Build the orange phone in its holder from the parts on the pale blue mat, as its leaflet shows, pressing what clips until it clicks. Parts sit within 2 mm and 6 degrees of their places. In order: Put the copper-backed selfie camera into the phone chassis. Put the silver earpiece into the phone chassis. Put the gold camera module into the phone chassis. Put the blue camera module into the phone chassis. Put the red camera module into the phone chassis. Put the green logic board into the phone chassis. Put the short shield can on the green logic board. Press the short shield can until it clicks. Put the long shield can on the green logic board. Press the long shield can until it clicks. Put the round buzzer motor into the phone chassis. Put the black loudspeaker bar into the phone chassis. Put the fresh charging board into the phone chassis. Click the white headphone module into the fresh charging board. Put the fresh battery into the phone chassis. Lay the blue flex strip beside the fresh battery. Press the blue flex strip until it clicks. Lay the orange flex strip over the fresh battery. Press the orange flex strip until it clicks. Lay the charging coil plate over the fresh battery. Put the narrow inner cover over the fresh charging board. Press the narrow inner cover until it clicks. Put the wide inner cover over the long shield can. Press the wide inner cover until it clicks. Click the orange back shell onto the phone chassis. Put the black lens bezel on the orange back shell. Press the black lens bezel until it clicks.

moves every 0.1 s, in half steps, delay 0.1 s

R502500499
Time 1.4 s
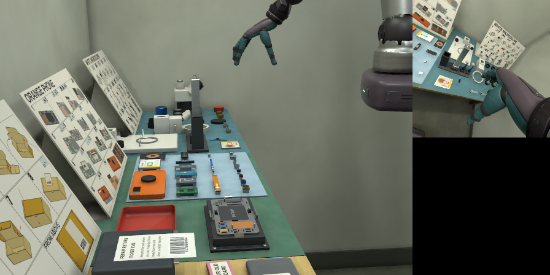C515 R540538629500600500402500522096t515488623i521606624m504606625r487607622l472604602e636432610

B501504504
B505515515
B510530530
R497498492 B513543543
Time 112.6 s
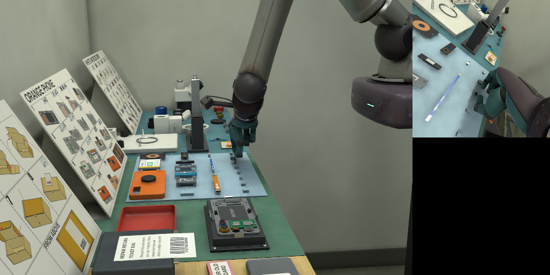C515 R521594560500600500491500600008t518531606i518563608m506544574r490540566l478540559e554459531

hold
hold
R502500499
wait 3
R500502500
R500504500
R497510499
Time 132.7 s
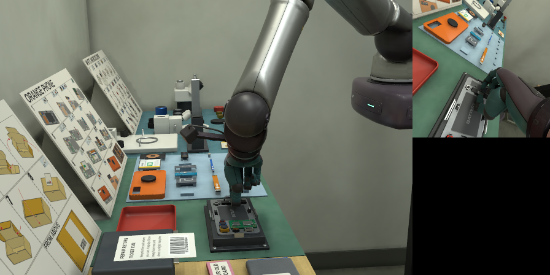C515 R515594478500600498500502600006t518531607i518563608m506543571r490540564l479539558e554477499

R501482504m500500502r500500501l500500501
R501474508m500501502
R502466523
R501464544e510462522
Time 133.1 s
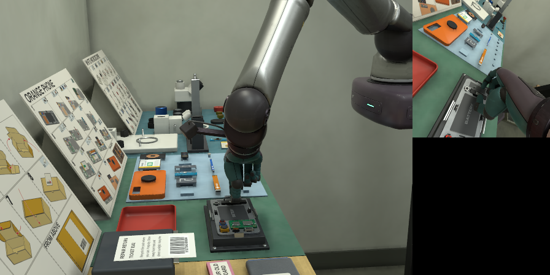C515 R515592478500600498500502600007t518531607i518563608m506543574r490540566l479539559e555475500

R502468574
R501474600500498500500
R499484626500496500500
R497492644
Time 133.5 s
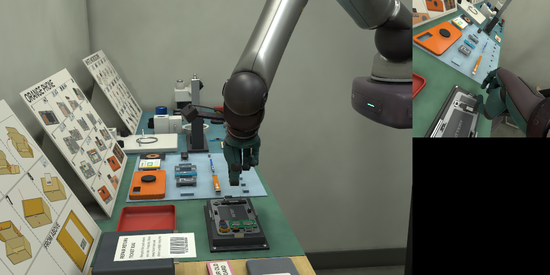C515 R515586489500600498499502600007t518531607i518563608m506543574r490540566l478539560e556467506

R489496649502496499500e500464564
R476498643502496499500e498476558
R455498627500496500500e490490553
R434500611500496500500e480504550
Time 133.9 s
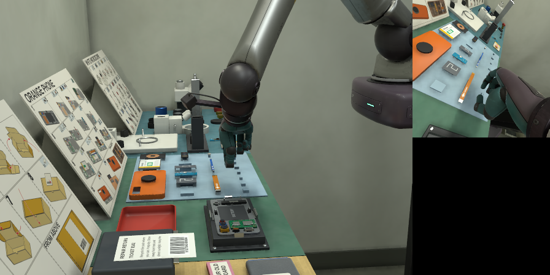C515 R513585514500600498497502600007t518531607i518563608m506543574r490540566l478539560e556460518

R420506589500496500500e468520541
R416514567e462534531
R427522544500498500500
R443530530500498500500
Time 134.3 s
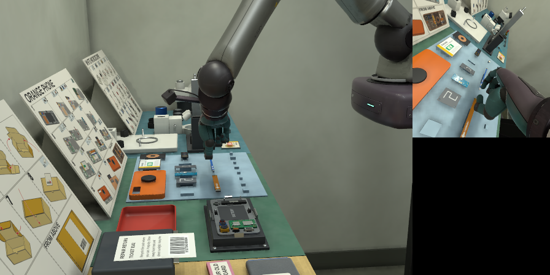C515 R502586530500600498495502600007t518531607i518563608m506543574r490540566l478539560e552463526

R468532516
R484532510
R497524503
R501518502
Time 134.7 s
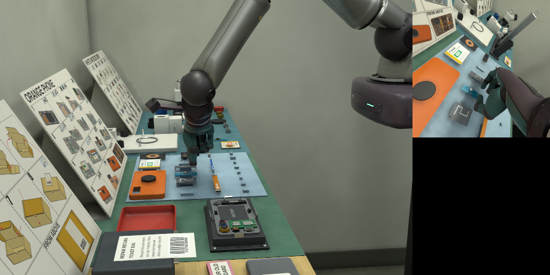C515 R492592535501600498494502600007t518531607i518563608m506543574r490540566l478539560e546469528

hold
hold
hold
hold
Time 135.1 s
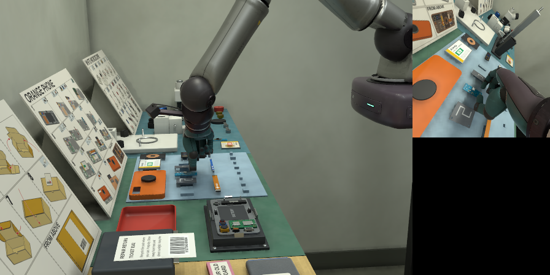C515 R492594535501600498494502600007t518531607i518563608m506543574r490540566l478539560e545471527

hold
R501502502t500496499i500504499
R501504502
R501508502501500502500
R501512502
R503514501
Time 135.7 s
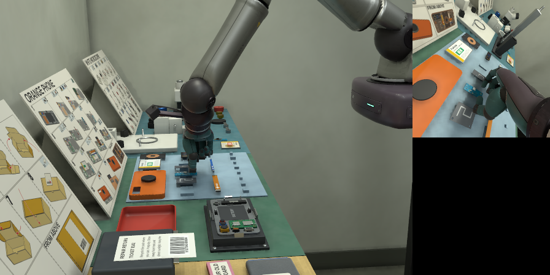C515 R492595535500600498494502600012t518528606i518567607m506544574r490540566l478539560e545472527

R503514501
R503510501
R501508504
hold
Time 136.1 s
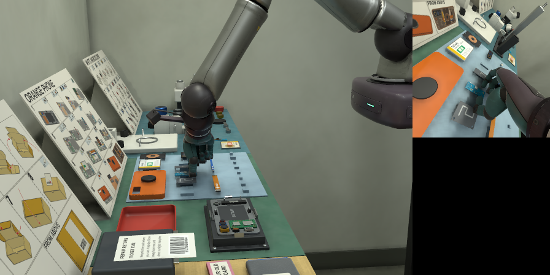C515 R492598535500600498494502600013t518527606i518567607m506544574r490540566l478539560e544473526

hold
hold
R503498501
hold
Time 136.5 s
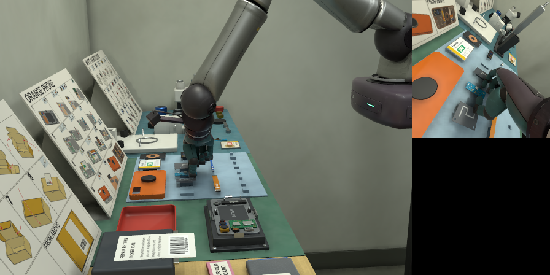C515 R492598535500600498494502600013t518527606i518567607m506544574r490540566l478539560e544474526

hold
hold
hold
hold
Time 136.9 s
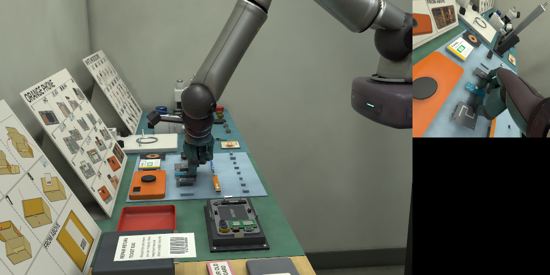C515 R492598535500600498494502600013t518527606i518567607m506544574r490540566l478539560e544474526

hold
Rt500501500i500499500
Rt500504501i500496501
hold
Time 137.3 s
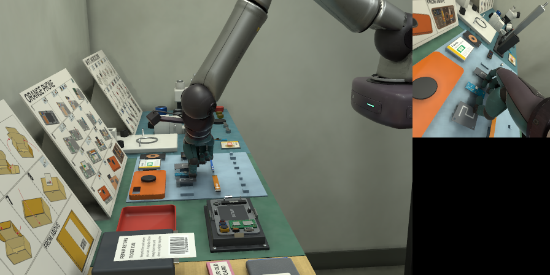C515 R492598535500600498494502600012t518528606i518566607m506544574r490540566l478539560e544474526

Rt499504500i500495500
Rt500502500i501494500
Rt500502500
Rt500497500i500499500
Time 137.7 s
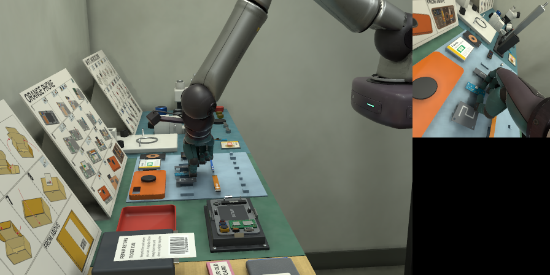C515 R492598535500600498494502600005t517532607i518561608m506544574r490540566l478539560e544474526

Rt500500498i500498498m500500498r500501499l500500499
Rm500500497r500501498l501500498
Rt500503499i500497499m500500497r500500497l501500497
Rm500500497r500500497
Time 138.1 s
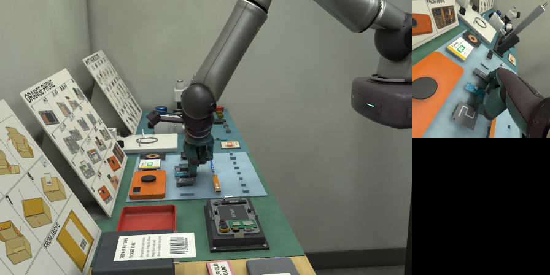C515 R492598535500600498494502600006t517531606i518560608m507544572r490541564l479539558e544474526

R501498502t500502500m500500497l500501498
R501496502r500501498
R501488502l500501499
R503480501
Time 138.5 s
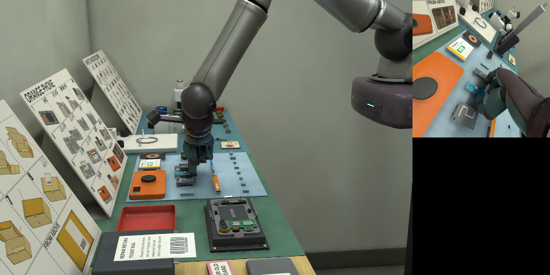C515 R492598535500600498494502600005t518531607i518560608m507544569r490541561l479540556e544474526

R510470498
R519464495
R537462484
R559464474e534456483
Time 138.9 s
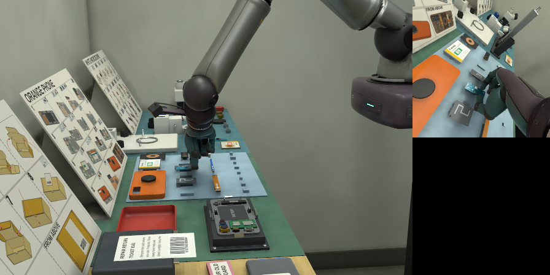C515 R494593535500600498494502600005t518531607i518560608m507544569r490541561l478540555e546470527

R575472455500498500500e538458471
R585480437e539466462
R583490412e532480454
R573494390e526494448
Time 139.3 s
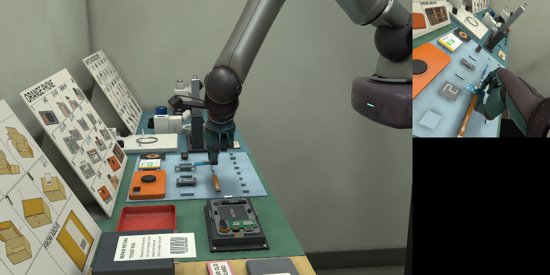C515 R507588526499600498493502600005t518531607i518560608m507544569r490541561l478540555e553462523

R556498373e517508441
R537500358e508524435
R523504359499498498500e504534435
R512508372
